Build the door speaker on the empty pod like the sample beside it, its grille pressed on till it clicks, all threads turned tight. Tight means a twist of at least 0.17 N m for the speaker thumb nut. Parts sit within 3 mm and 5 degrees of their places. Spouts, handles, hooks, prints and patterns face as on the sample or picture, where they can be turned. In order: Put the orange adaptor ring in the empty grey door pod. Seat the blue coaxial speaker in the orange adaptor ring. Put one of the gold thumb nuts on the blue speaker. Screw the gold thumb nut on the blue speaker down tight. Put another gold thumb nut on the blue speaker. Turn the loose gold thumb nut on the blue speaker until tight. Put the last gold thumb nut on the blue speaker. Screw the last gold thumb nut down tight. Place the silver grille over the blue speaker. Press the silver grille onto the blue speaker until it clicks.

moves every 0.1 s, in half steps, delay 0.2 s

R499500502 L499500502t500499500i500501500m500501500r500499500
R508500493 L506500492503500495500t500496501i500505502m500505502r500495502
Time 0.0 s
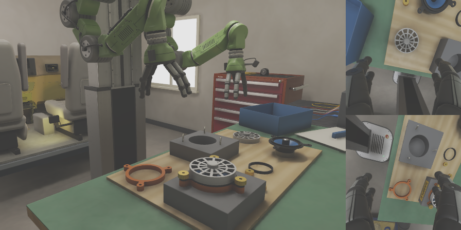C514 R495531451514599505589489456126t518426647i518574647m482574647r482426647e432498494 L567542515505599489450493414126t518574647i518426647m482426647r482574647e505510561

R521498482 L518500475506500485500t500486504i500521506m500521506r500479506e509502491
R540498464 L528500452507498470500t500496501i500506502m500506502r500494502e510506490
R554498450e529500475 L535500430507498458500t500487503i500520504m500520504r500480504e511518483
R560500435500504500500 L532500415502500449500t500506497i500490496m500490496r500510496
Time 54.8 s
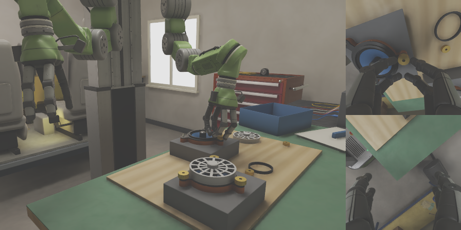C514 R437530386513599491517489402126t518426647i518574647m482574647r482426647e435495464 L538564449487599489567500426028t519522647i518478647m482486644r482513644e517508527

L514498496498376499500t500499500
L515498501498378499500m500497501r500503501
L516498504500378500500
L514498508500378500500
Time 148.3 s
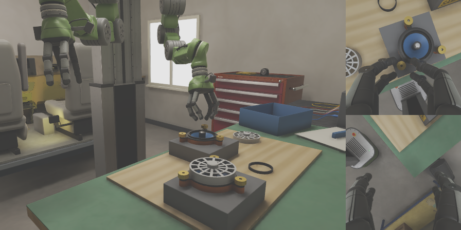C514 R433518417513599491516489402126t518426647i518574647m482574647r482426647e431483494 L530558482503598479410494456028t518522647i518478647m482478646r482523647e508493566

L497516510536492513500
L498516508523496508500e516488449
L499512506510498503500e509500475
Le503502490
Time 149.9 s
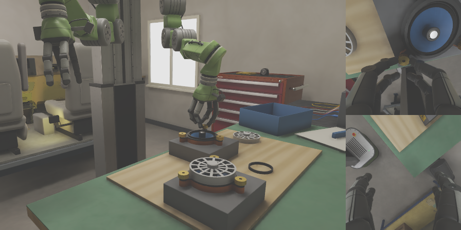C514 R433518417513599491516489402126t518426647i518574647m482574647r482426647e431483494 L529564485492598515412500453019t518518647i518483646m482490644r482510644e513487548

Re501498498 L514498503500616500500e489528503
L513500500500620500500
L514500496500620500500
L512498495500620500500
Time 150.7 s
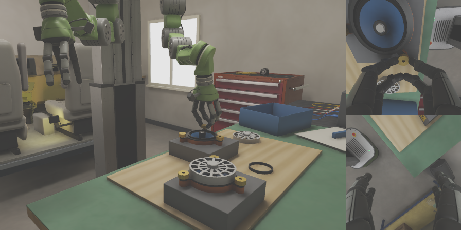C514 R433518417513599491516489402126t518426647i518574647m482574647r482426647e431483494 L535564483515598510448499586018t518517647i518483646m482494643r482507642e509497553

L499500488500620500500
L495500488500620500500
L492500489500620500500
Re501498498 L491500491499620502500e503524520
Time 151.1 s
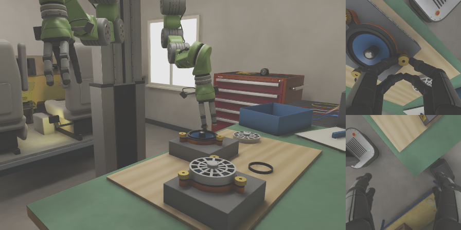C514 R433518417513599491516489402126t518426647i518574647m482574647r482426647e431483494 L535564480517598495530499595018t518517647i518483646m482494643r482507642e508502559

L488500493499620502500
L486500497500620500500
L485500499500620500500
L485498503500620500500
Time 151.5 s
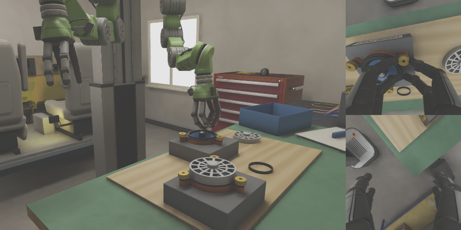C514 R433518417513599491516489402126t518426647i518574647m482574647r482426647e431483494 L533564477507599484591500540018t518517647i518483646m482494643r482507642e509506562

L486498506500620500500
L486500509500620500500
L487500511500620500500
L490500515500620500500
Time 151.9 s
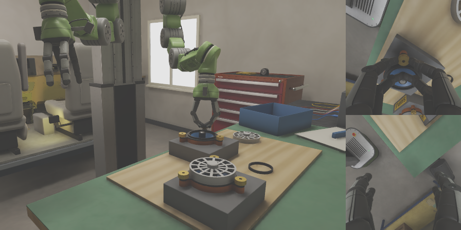C514 R433518417513599491516489402126t518426647i518574647m482574647r482426647e431483494 L529564477493599485591500458018t518517647i518483646m482494643r482507642e511506560

L493498517499620502500
L496500516499612502500
L499500511500572500500
L499498506500528500500
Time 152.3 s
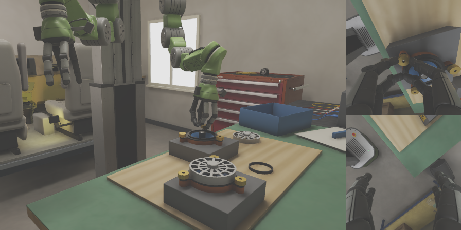C514 R433518417513599491516489402126t518426647i518574647m482574647r482426647e431483495 L527564480483598495529500404018t518517647i518483646m482494643r482507642e513505556

hold
hold
L501500503498506499500t500490496i500513495m500503498r500496498
L500500504498510499500t500497499i500505499m500501500r500499500
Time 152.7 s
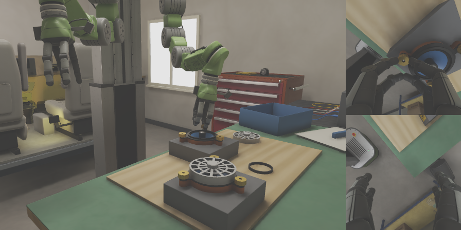C514 R433518417513599491516489402126t518426647i518574647m482574647r482426647e431483495 L527564481482598499507500400018t518517647i518483646m482494643r482507642e513505555

L501498503500498500500t500501500i500499500m500499500r500501500
L500498500501478498500t500502500i500499500m500499500
L503498495501440498500t500502500i500498500m500498500r500502500
L503496490500404500500t500502500i500498500m500497500r500503500
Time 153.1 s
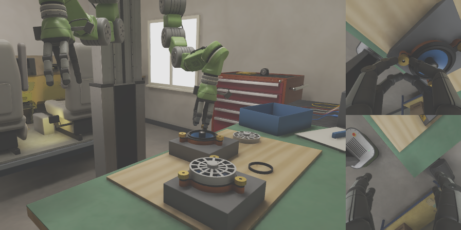C514 R433518417513599491516489402126t518426647i518574647m482574647r482426647e431483495 L527564481482598499507500400021t518519647i518481647m482493643r482508643e513505555

L507494490498384499500t500504500i500496500m500493501r500507501
L507494490498378499500t500502500m500490503r500509503
L510496494500378500500i500498500m500489503r500510503
L514496496500378500500e491504513
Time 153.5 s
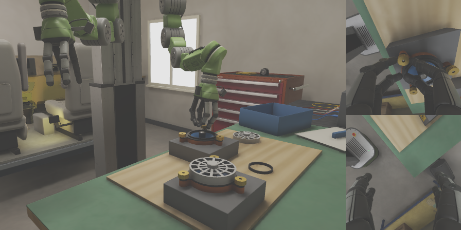C514 R433518417513599491516489402126t518426647i518574647m482574647r482426647e431483495 L528563478488599489567500426027t518522647i518479647m482489643r482512643e511506559

L514498499500380500500m500495501r500505501e490506510
L513498500498380499500m500497501r500503501
L513498505498380499500
L514500508500380500500
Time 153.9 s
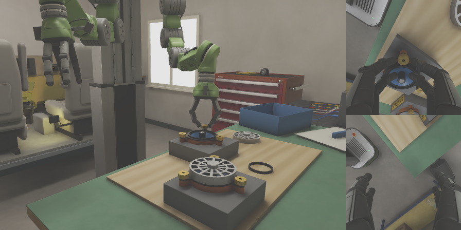C514 R433518417513599491516489402126t518426647i518574647m482574647r482426647e431483494 L531563477501599483600500503029t518522647i518477647m482480646r482520646e509506561

L512498511499380502500m500499500r500501500
L510498515500378500500
L508498515500378500500
L505498516500380500500
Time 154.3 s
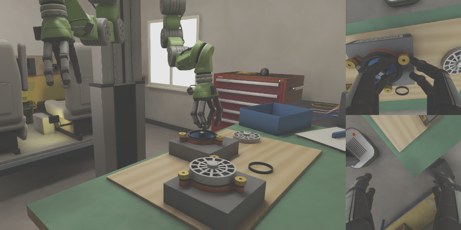C514 R433518417513599491516489402126t518426647i518574647m482574647r482426647e431483494 L535563479514599491555500584029t518522647i518477647m482478647r482522647e508503560

L502498517500380500500
L498498517500378500500
L494498515498378499500
L491500516500380500500
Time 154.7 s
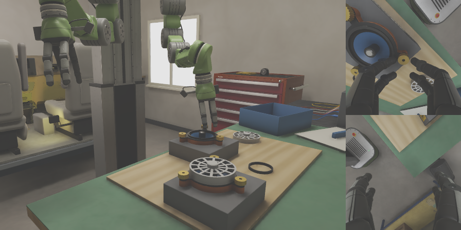C514 R433518417513599491516489402126t518426647i518574647m482574647r482426647e431483494 L535563482516599504483499599029t518522647i518477647m482478646r482522646e508498554

L490498515500380500500e511476474
L489498512500378500500
L486498509500378500500
L486498504500378500500
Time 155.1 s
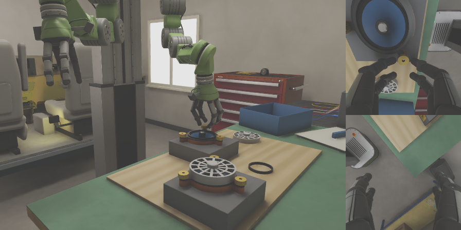C514 R433518417513599491516489402126t518426647i518574647m482574647r482426647e431483494 L533563485509599515415500552029t518522647i518477647m482478646r482522646e510492550

L485500503500378500500
L487498500500386500500
L490498501500428500500
L496498503500472500500
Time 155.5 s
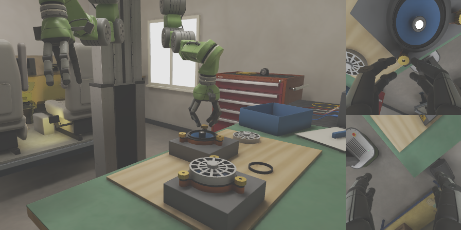C514 R433518417513599491516489402126t518426647i518574647m482574647r482426647e431483494 L530563485494598516405500469029t518522647i518477647m482478646r482522646e513487548

hold
hold
L502502501t500497500i500504500m500503500r500498500
L502506501499500497500t500494500i500506500m500505500r500495500
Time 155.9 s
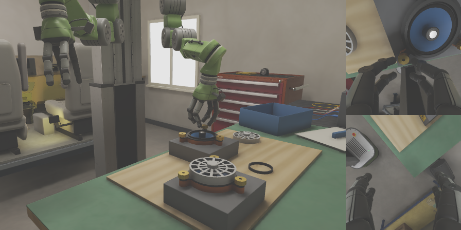C514 R433518417513599491516489402126t518426647i518574647m482574647r482426647e431483494 L529563485491598515414500449029t518522647i518477647m482478646r482522646e513486548

hold
Lt500495500i500506500m500505500r500495500
Lt500498499i500502499m500501500r500499500
L501500503500502500500t500494498i500508497m500506498r500494498
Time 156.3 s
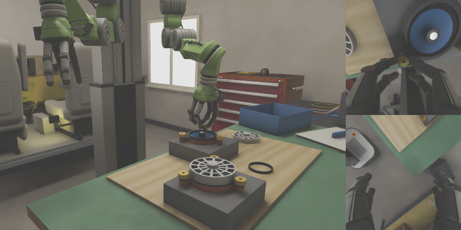C514 R433518417513599491516489402126t518426647i518574647m482574647r482426647e431483494 L529564484492599515414500449020t518518647i518482648m482483647r482517646e513486548

L501500503500510500500t500490496i500515494m500511496r500489496
L503498504500524500500t500487495i500518493m500515494r500485494
Re500500500 L508498506500562500500m500511495r500489495e496516498
L512498507500598500500t500486495i500518493m500507497r500493497e493522501
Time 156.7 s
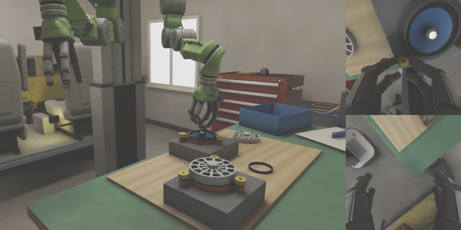C514 R433518417513599491516489402126t518426647i518574647m482574647r482426647e431483494 L529564485493599515410500456018t518517647i518483647m482492643r482508643e513487548

Re499500497 L514498503500616500500e488526505
L515500501500618500500e488526509
Re499500497 L514498499500618500500e488528514
L514500496500620500500e488530518
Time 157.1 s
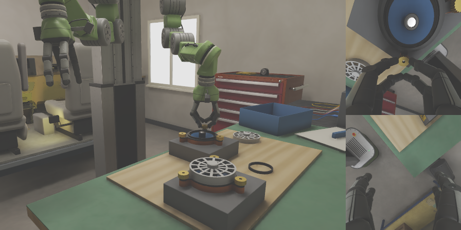C514 R433518417513599491516489402126t518426647i518574647m482574647r482426647e431483494 L533564485507599516408500538018t518517647i518483647m482494642r482506642e511492549

Re499500497 L511500492500622500500e489530521
Re501498498 L510500490500620500500e492530523
L507500488500620500500e494526524
Re501500498 L502500488500620500500e496528525
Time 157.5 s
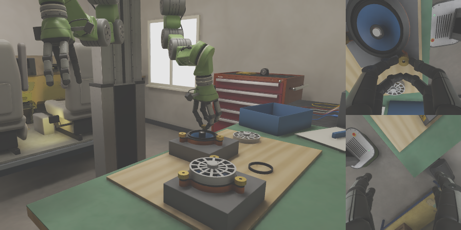C514 R433518417513599491516489402126t518426647i518574647m482574647r482426647e431483494 L535564483515599507459500591018t518517647i518483647m482494642r482506642e509498554

L500498487500620500500
L498500487500620500500
L495500488498620499500
L491498491497620501500
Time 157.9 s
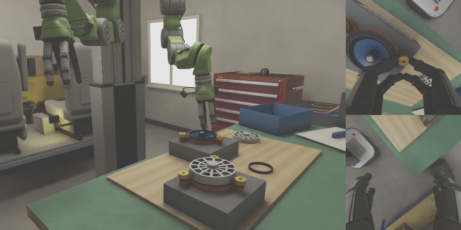C514 R433518417513599491516489402126t518426647i518574647m482574647r482426647e431483494 L535564479515599494542499591018t518517647i518483647m482494642r482506642e508503559

L489500492499620502500
L488500493500620500500
L486500497500620500500
L484498500500620500500
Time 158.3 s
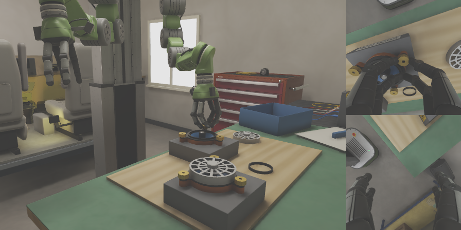C514 R433518417513599491516489402126t518426647i518574647m482574647r482426647e431483494 L532564477503599484598500519018t518516647i518483647m482494642r482506642e509506561

L485498503500620500500
L487500507499622502500
L488500509499622502500
L489500512500620500500t500488495m500504498r500496498
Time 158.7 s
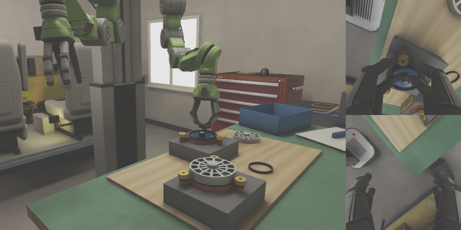C514 R433518417513599491516489402126t518426647i518574647m482574647r482426647e431483494 L529564477491599486585500447018t518516647i518482647m482494642r482506642e511506560

L492500514500620500500
L494498515500614500500t500489496i501517494m500504499r500496499
L496498512500574500500
Lt500488495i501518493m500504498
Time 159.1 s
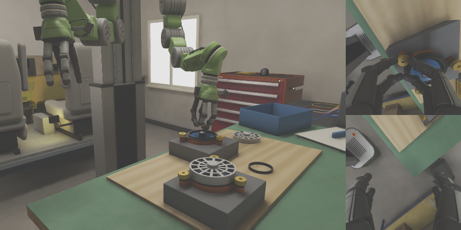C514 R433518417513599491516489402126t518426647i518574647m482574647r482426647e431483494 L527564480484599497518500402018t518516647i518482647m482494642r482506642e513505555

hold
Lt500490496i501517494m500503499r500497499
Li501516494m500502499r500498499
Li501516494
Li501516494
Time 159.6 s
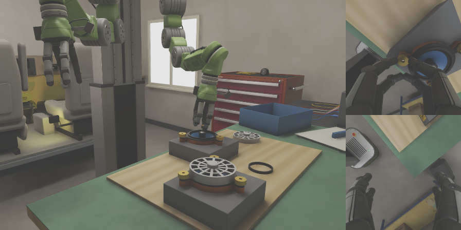C514 R433518417513599491516489402126t518426647i518574647m482574647r482426647e431483494 L527564481484599499506500400018t519516647i518482647m482494643r482507643e513505554

L498500504i501516494
Li501516494
Li501516494
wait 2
L498500504500506500500t500495498i501508497m500501499r500499499
L500498504500510500500t500499500i500500501m500501500r500499500
L498498504501500503500t500501500i500499500m500499500r500501500
L499498502501480503500t500502500i500498500m500498500r500502500
L501496498499440502500i500498499m500497500r500503500
